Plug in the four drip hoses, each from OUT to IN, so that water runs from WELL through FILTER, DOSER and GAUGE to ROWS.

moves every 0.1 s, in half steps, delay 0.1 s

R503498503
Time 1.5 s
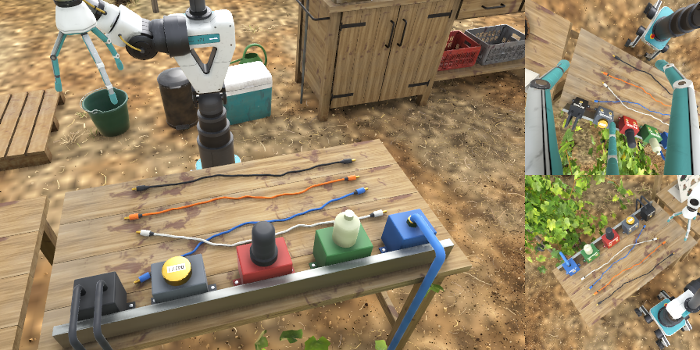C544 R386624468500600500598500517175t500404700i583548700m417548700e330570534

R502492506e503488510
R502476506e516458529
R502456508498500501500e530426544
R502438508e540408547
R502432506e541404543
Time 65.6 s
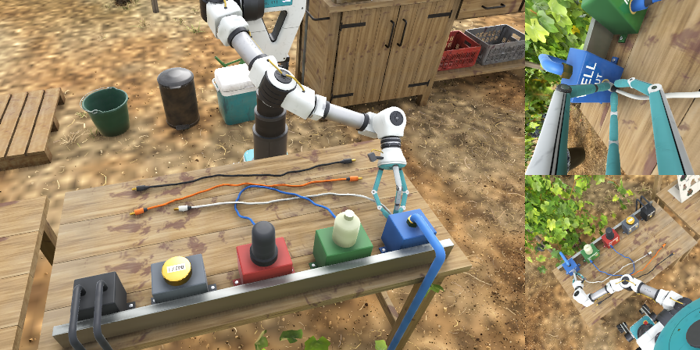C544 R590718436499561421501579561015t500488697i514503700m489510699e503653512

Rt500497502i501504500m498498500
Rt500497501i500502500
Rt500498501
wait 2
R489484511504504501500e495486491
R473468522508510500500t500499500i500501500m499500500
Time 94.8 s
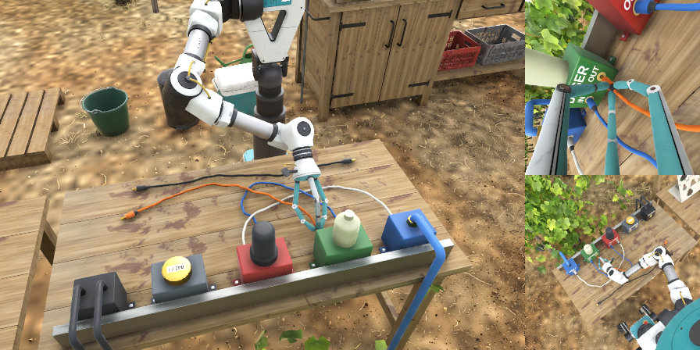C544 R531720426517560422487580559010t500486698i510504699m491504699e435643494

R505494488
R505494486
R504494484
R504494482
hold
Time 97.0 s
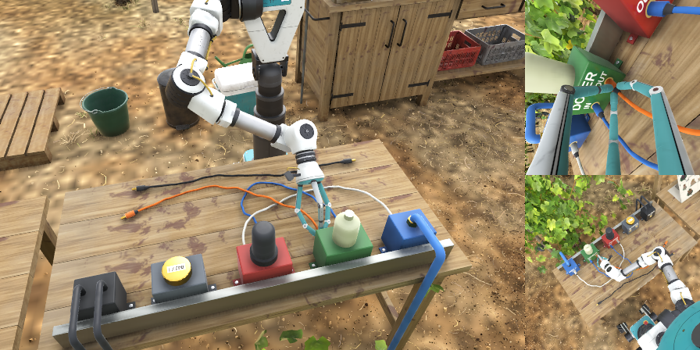C544 R533718421517562423487579560008t500495695i511509700m491509699e437642493

R499500502t500501500m515488494
R498502507t500501500i483489494
R496502509i484491494m515491494
R498500509m515493495
Ri485494495
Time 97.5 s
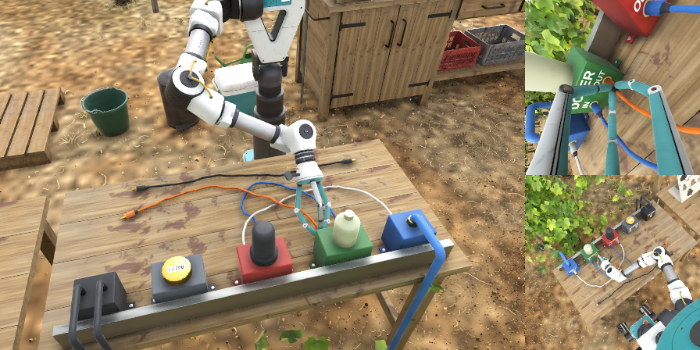C544 R533719422518561423487579559008t500491697i511505700m491504699e436643494

Rt500505498m515495495
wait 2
Rt500502499i493497497m507498497
Rt500499500i501500500m501500500
Rt500498501i501501500m499501500
Ri501501500m499501500
Rt500498500i502502500m499502500
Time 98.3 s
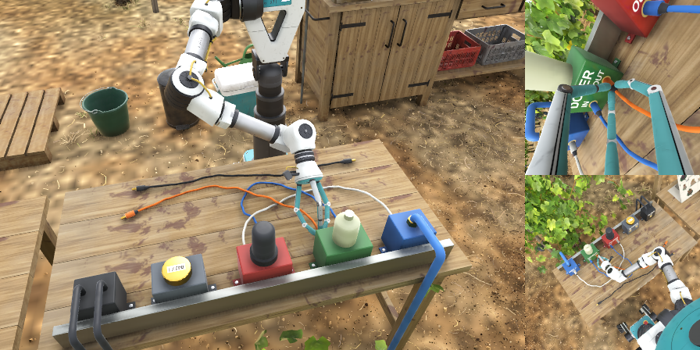C544 R532719422517560422487580559011t500489697i512505700m489504700e436643494

Rt500498500m499501500
R501498502m499501500
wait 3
R490482515
R470466529504500501500t500499500e463472500
R438454539509500502500i502502500m497502500e431456504
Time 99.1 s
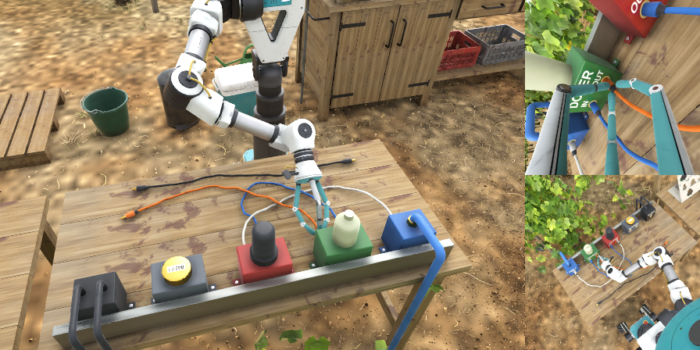C544 R531718423517561422487580559015t500487697i514506700m487506700e435643494

R409452545513500503500t500499501i503502500m497503500
R388458545516500504500t500498502i502502500
R377464543516500504500t500496502
R372474541516504504500m499501500
R371480537516510504500
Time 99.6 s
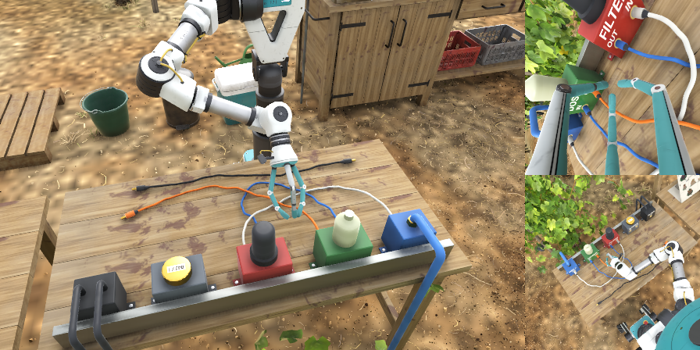C544 R511710432516568428485574566023t500483699i516509700m484508700e417633497

R371484535515518502500t500499500
R372486532513524503500t500498500i501501499m499501500e414472550
R372490532513530503500e422476550
R371492530511534501500e429478550
R371496528509536502500
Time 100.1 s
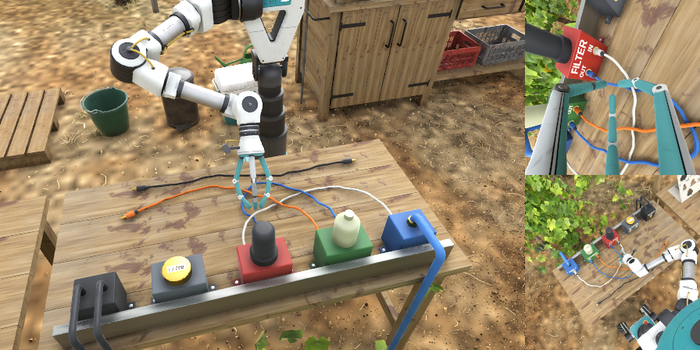C544 R483708439505575434495566575026t500481699i517510699m483510700e397627507

R371500528506538500500t500499500i501501500m499501499
R370500527504540501500
R370502527502542501500t500499500m499501500
R370504527501542502500
R370508525497544503500
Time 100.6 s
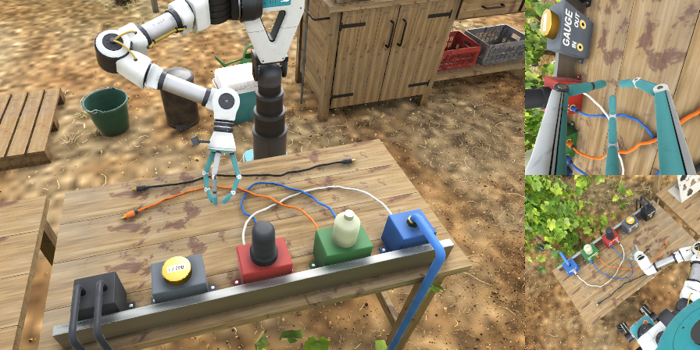C544 R455709444488577438516563576029t500479699i518510699m482511699e383626518

R369510523495544503500
R371512522495546503500e463498547
R375514521493546504500e471496539
R377514519491548506500
R382518517489548507500
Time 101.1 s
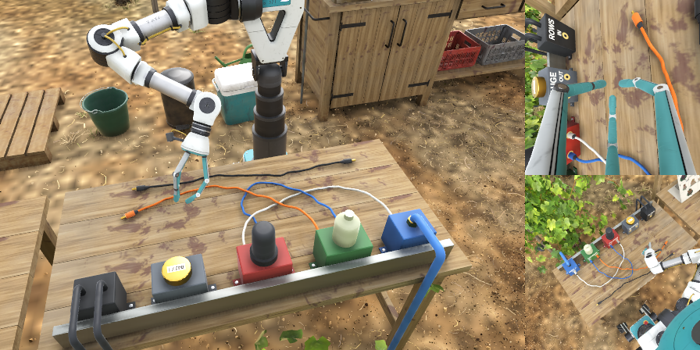C544 R426712449467575443537566565029t500479699i518510699m482511700e375626529

R386522514490548509500
R392526513492546508500
R397528509492546508500
R415528506494540508500
R435528503495534505500
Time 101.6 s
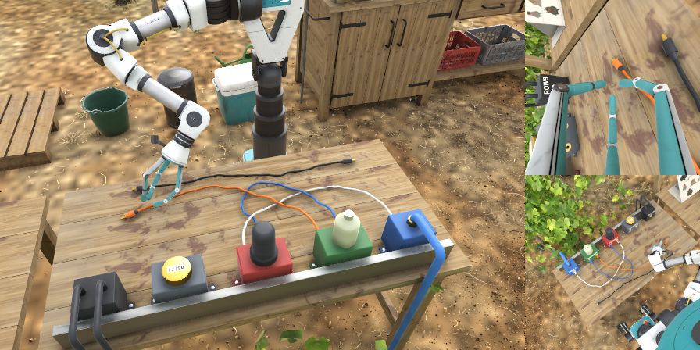C544 R401717452446569453552572545029t500479699i518510699m482511700e372627532

R454526500497522505500
R469524500
R484516500
hold
hold
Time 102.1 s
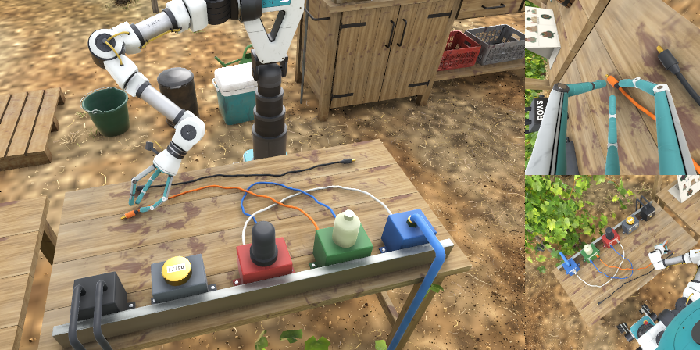C544 R393722452438567459556574537029t500479699i518510699m482511700e374629531

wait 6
R502496501
hold
hold
R495510497t500501500i499499500m502499500
R488526495498500501500t500506498i494496498m507496498
R486534493t500502500i499499500m502499500
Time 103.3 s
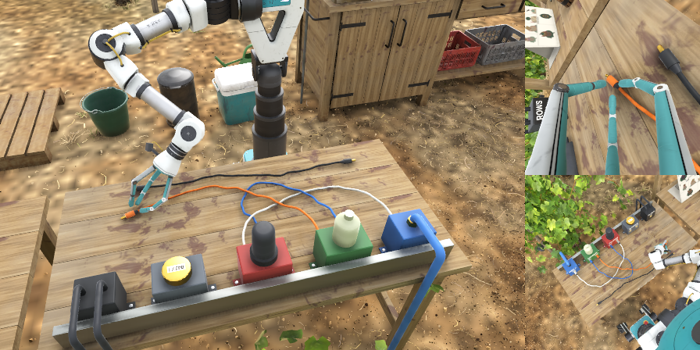C544 R392723451438567459556574537027t500480699i517510699m483510699e374630530

R488532493t500502500i498499500m502498500e506504492
R493522496t500505499i494497498m506496498
R496514499t500499501i500500501m499500501
R501508502m497502501
Rt500497501i504504502
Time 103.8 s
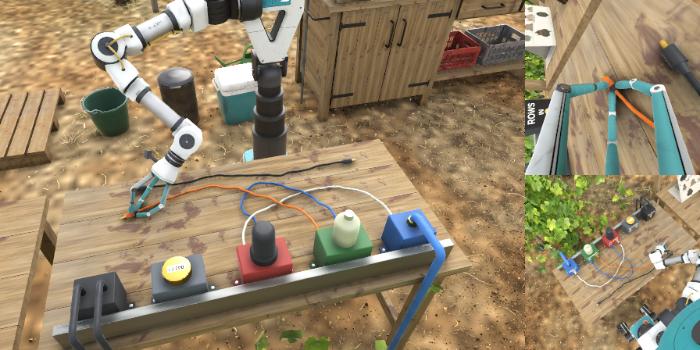C544 R390728450438567458555575537016t500483699i512506698m488506698e375631529

R499504502t500499500i505505502m495505502
Ri505506503
Rt500501500i498502502m502501502
Ri498501502
Ri497501501m503500501
Ri500503501m505500501
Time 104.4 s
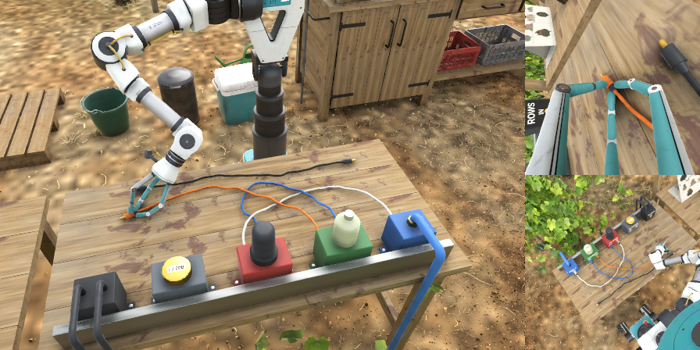C544 R390729450438566458555575537015t500481700i511504699m489503699e375631529

Ri499502500m501502500
Rt500506498i494499498m506499498
Rt500510497i488496497m510497496
Ri489496497
hold
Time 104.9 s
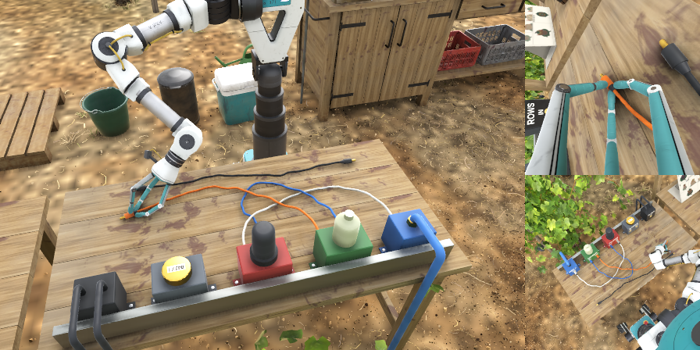C544 R390729450438566458555575537012t500483699i510503699m491503699e375631529

Rm510497496
hold
R501502502
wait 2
R501496502
R501490502
R501472502
R501458502
R501460504
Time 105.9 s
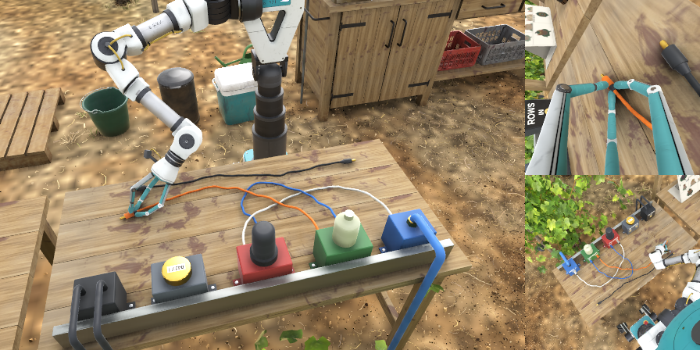C544 R390728450438567458556575537011t500485699i510504699m491503699e375631529

hold
hold
hold
hold
R506484500500494500500
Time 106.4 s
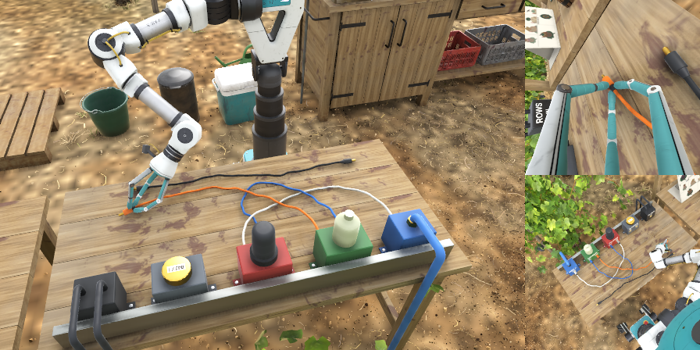C544 R390723450438567458556574537010t500486699i510504699m491503699e374629531

R514474496500486500500
R525468493499472502500
R536468488497462503500
R547474483497454503500
R554476477497450503500
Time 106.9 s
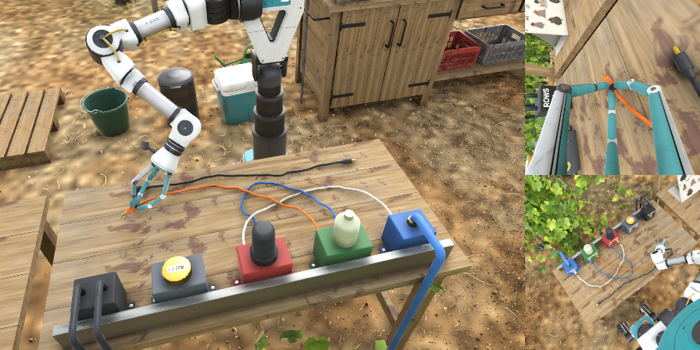C544 R395719448445566449548575545010t500486698i510504699m491504699e371628534

R559482474497450503500
R561484471497450503500
R563488466496450501500
R565490464498450501500
R566492460498450501500
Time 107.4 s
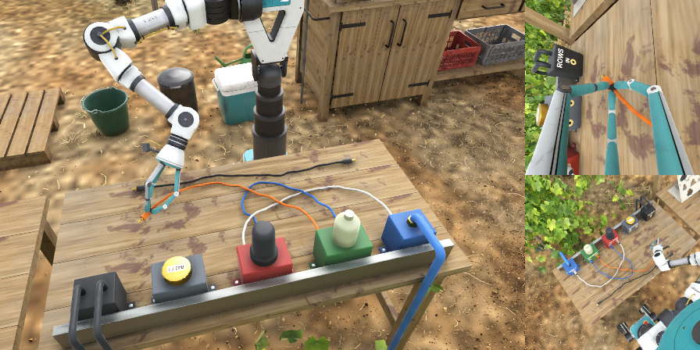C544 R408716440465564431529577557010t500486698i510504699m491504699e369627538

R565494458496450501500
R566496453496448501500e501494498
R568500451496448501500
R568500444496450499500
R568504438496450499500
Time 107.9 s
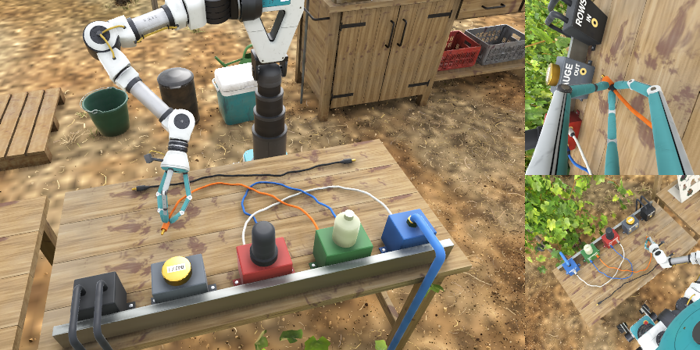C544 R423715430491562422506578562010t500486698i510504699m491504699e369626538

R566506430496450499500
R563510425496450499500
R556510423498458499500
R545512428498468501500
R534510441
